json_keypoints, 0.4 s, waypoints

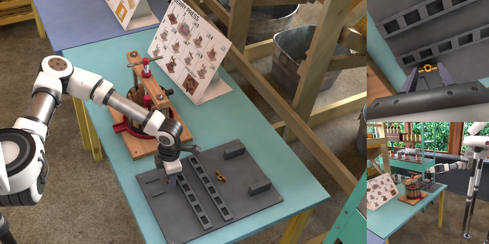R 657 103 26, 0 0 -100, -11 -99 0, 48. Base. Camera 339 -625 1135, 31 61 -73, 91 -42 3
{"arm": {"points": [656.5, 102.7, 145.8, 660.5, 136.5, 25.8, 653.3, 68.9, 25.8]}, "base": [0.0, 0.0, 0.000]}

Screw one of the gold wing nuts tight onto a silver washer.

{"arm": {"points": [656.3, 102.7, 157.6, 659.9, 131.0, 37.6, 653.9, 74.3, 37.7]}, "base": [0.0, 0.2, 0.000]}
